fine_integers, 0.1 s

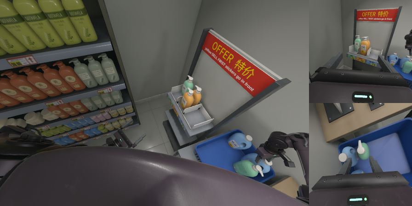R 298 -634 294, -33 -26 -91, -29 94 -17, 54. L 307 151 434, 81 -59 0, -59 -81 0, 110. Base. Camera 123 11 1020, 54 10 -84, 19 -98 0
29799,-63437,29409,3609,-27302,3135,5370,30722,15064,43386,18650,-6041,18599,11000,0,0,0

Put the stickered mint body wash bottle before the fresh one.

29431,-64638,28439,4711,-26111,1862,5370,30695,15076,43371,18630,-6028,18606,11000,17,17,0
